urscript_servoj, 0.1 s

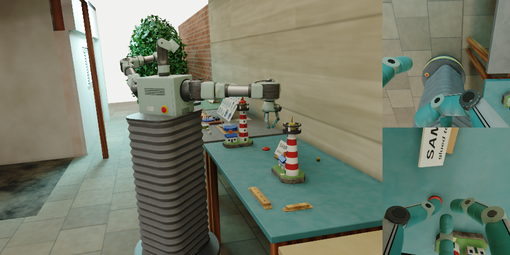R joints 83 76 -85 105 -126 107 56, 418 -456 180, 0 1 -100, -49 87 1, 13, tips 0 -16 148, 13 7 147, -12 7 147. L joints 133 56 -120 89 -109 120 -29, 473 400 387, -1 0 -100, 96 -28 -1, 77, tips 0 -27 107, 49 -28 147, -49 -28 146. Torso joints 416. Base. Camera -1324 -1180 643, 78 59 -23, 59 -81 -7
servoj([1.4439, 1.3264, -1.4881, 1.8274, -2.1952, 1.8591, 0.9701]) # right
rq_move(231) # right
set_thumb([0.000, -0.016, 0.148]) # right
set_index([0.013, 0.007, 0.147]) # right
set_middle([-0.012, 0.007, 0.147]) # right
servoj([2.3128, 0.9839, -2.0976, 1.5603, -1.8952, 2.0899, -0.5042]) # left
rq_move(117) # left
set_thumb([0.000, -0.027, 0.107]) # left
set_index([0.049, -0.028, 0.147]) # left
set_middle([-0.049, -0.028, 0.146]) # left
set_torso([0.416])
set_base([0.000, 0.000, 0.0000])

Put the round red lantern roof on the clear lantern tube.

servoj([1.3598, 1.1924, -1.4959, 1.7372, -2.2111, 1.7527, 1.0266]) # right
rq_move(146) # right
set_thumb([0.000, -0.038, 0.146]) # right
set_index([0.034, 0.020, 0.146]) # right
set_middle([-0.034, 0.020, 0.146]) # right
servoj([2.3122, 0.9832, -2.0977, 1.5592, -1.8950, 2.0897, -0.5048]) # left
rq_move(118) # left
set_thumb([0.000, -0.027, 0.104]) # left
set_index([0.049, -0.027, 0.147]) # left
set_base([0.000, 0.000, 0.0004])
